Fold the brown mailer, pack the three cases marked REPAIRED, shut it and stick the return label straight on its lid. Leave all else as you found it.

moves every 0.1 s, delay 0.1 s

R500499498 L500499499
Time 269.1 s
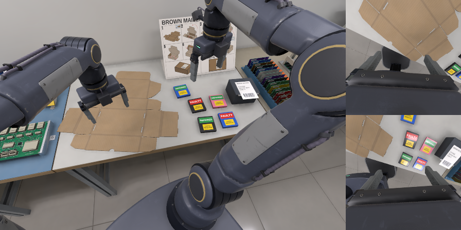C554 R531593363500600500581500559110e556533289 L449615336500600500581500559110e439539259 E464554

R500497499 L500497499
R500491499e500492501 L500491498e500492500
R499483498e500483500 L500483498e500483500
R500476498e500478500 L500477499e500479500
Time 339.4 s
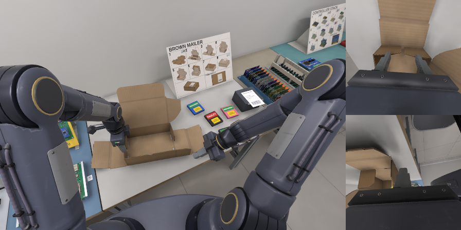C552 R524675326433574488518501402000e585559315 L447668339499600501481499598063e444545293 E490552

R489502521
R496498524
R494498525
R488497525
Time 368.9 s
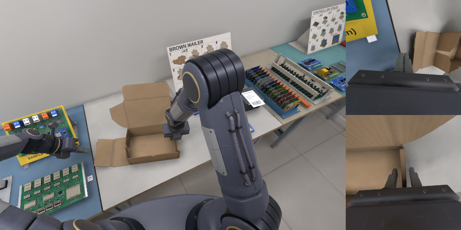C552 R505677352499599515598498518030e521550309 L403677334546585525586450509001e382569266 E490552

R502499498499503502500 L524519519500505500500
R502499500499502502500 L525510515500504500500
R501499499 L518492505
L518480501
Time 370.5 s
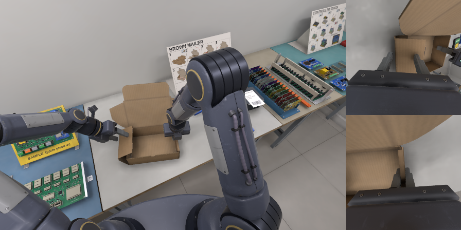C552 R506677351498599514599500515010e523550310 L446664345549585522586449504054e397558280 E490552

L518509502500500503500
L510505500
L502502499
L500501499500500501500
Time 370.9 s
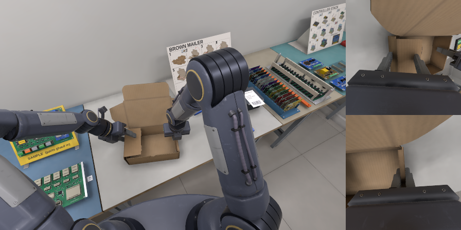C552 R505677351497599514599500515010e522550310 L452668346546586522587452504055e401559286 E490552

hold
hold
hold
L503504499499498510500
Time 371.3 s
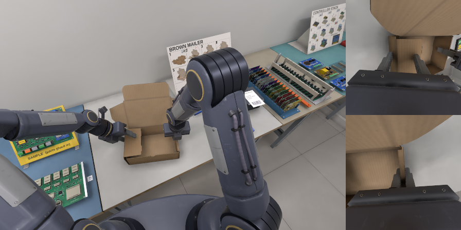C552 R505677351497599514599500515009e523550310 L452668346546586522588452504055e402559286 E490552

R501499500500500500521 L506509498497497519497
L507510498497497522500
L502512498497497521500
R500499499 L499512498498497519497
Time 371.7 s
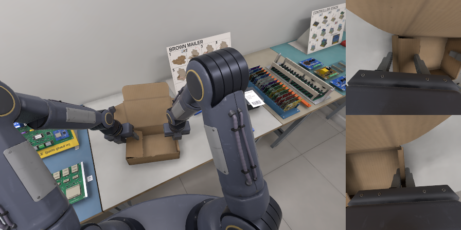C552 R505677351498599514599500515013e522550310 L454672345522595520597476510054e420552292 E490552

R500497498 L497512499498497516500
R501482495499501500500 L494511498499497513500
R503466492497501500500 L492509498499498509500
R508456490495500499500 L495505498500499505497
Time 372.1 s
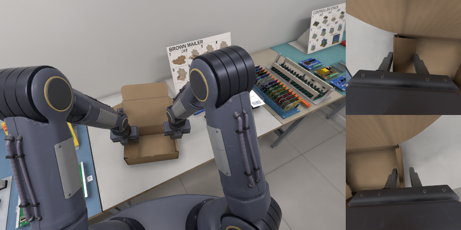C552 R506672350498599513599501514030e524548307 L452677345500598518599497514052e444550297 E490552

R516456491495500499500 L498502499502500502500
R536468494495500499500 L497502500510500502497
R557483497496500499500 L495503501519500503500
R571492500496500499500 L494504501523500504500
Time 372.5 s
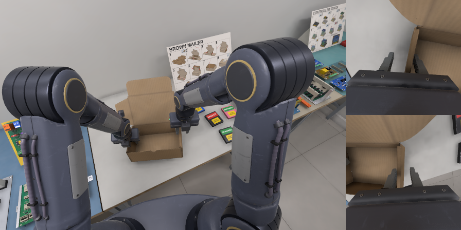C552 R515656348497600506599502514036e537539298 L453678346498596528599499513052e451550298 E490552

R580494503495500497497 L483506499521497505497
R493499499501500500497 L497500499497499501497
R467498497503500499497 L492503497487499503497
R479496497501498498497 L492502501494500503497
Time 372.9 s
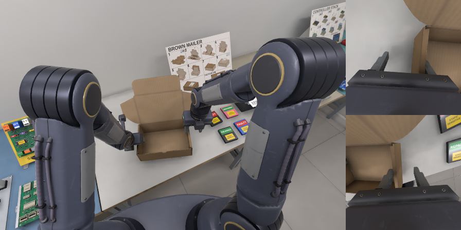C552 R519657348493600506599506514059e545538299 L456675347503591541599492509067e457549296 E490552

R504499500499499499497 L499502498499499503497
L502500500500499502497
L501499499500500501497
L499499499500500501497
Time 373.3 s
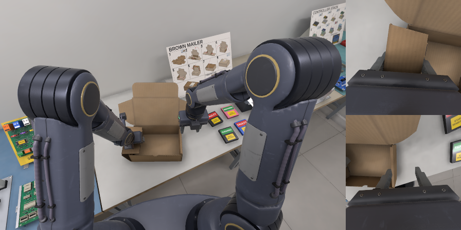C552 R520656348495600505599504514059e544538298 L456677347500592539599495510075e457549297 E490552

hold
hold
hold
R500500499501500500497
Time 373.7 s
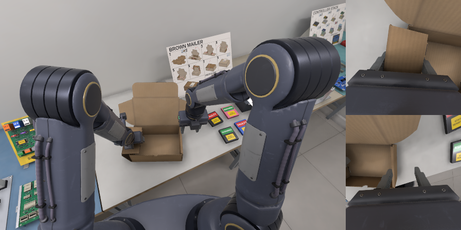C552 R520656348495600505599504514056e544538298 L456677347500592539599496510076e458549297 E490552

hold
R500499499500500500500
hold
R500499499500500500497
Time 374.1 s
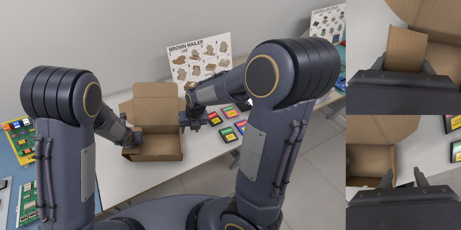C552 R520656348495600506599504514053e544538298 L456677347500592539599496510076e458549297 E490552

hold
R500500499500500500497
hold
R500499499500500500497
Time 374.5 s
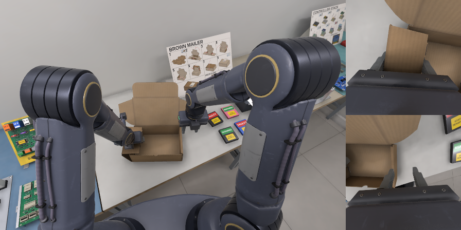C552 R520656348495600506599504514047e544538298 L456677347500592539599496510075e458549297 E490552

hold
R499499499500500500490
R488505497501505498500
R474513495503510497500
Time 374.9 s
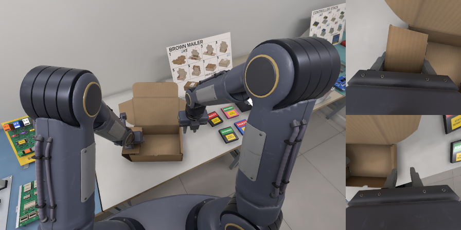C552 R520656348496600506599504513034e544538298 L456677347500592539599496510075e458549297 E490552

R475523496504509497500
R487532499504505498500
R497538502503502500500
R500538503503500501500
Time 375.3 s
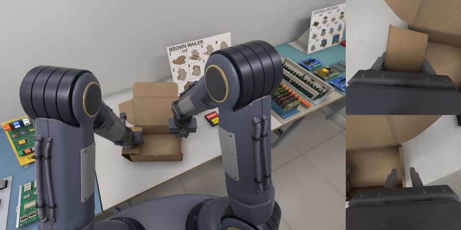C552 R512668347501599511600499503034e529542302 L456677347500592539599496510075e458549297 E490552

R501526501
R501511499501500500500
hold
R500499499501500500474
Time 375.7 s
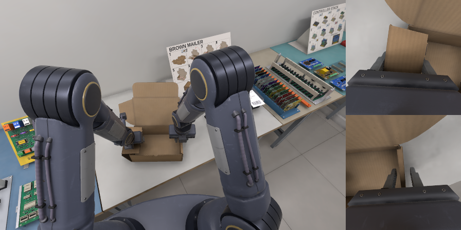C552 R512677348500599513600500503034e524548309 L456677347500592539599496510075e458549297 E490552

hold
hold
hold
hold
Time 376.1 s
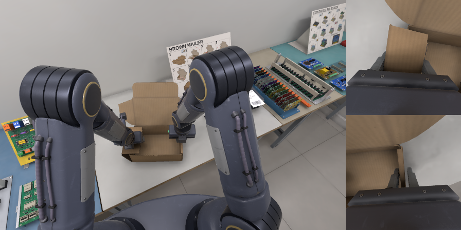C552 R512677348500599514600500503013e524548309 L456677347500592539599496510075e458549297 E490552

hold
hold
R501499499500500500497
hold
